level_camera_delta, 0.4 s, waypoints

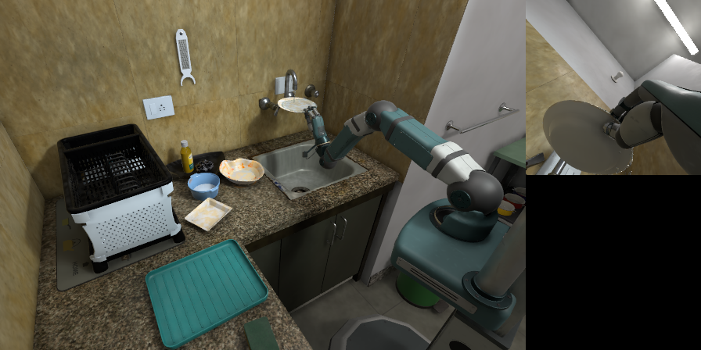R 194 499 1202, -42 -22 88, 6 -98 -21, 0, tips 16 47 121, 20 58 125, 2 57 126. Base. Camera 762, 0 57 82, 100 -1 0

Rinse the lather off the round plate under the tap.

R489498495501497501500t504528484i500473487m503486493 B500500500
